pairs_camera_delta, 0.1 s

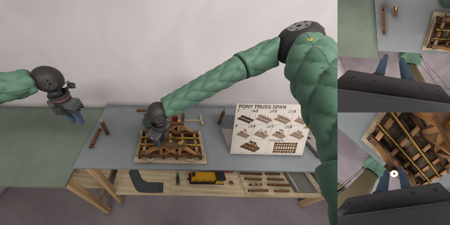R -44 152 671, 0 73 69, 54 -58 61, 26. L -409 38 594, 0 73 69, 98 12 -13, 32. Base. Head 1 43. Camera 1600, 0 -73 -69

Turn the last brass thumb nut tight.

R: position x=+0 y=+0 z=+0 | L: position x=+0 y=+1 z=+0 | base forward=+0 left=+0 turn_left=+0.0 | head pan=-0.1 tilt=+0.0
